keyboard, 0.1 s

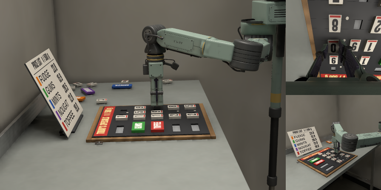R 36 434 1726, 0 100 0, 0 0 -100, 31. Base. Camera 485, -1 23 97, 100 4 0

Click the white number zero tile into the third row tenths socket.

> s1 x8
